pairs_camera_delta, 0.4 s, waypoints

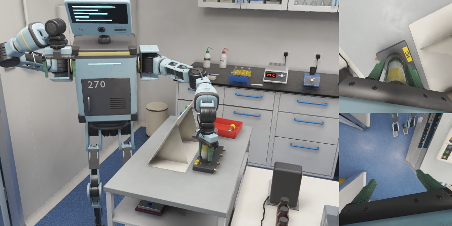R -491 -175 1573, -1 93 36, 99 -4 13, 110. L 169 200 1635, -1 93 36, -55 -31 78, 55. Base. Camera 840, 1 -93 -36

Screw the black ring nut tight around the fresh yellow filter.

R: position x=+0 y=+0 z=+0 rotation rx=-0.3 ry=-0.1 rz=+0.2 | L: position x=-2 y=+1 z=+0 rotation rx=-0.3 ry=+49.3 rz=+19.5 grip=-9 | base forward=-1 left=+0 turn_left=+0.0
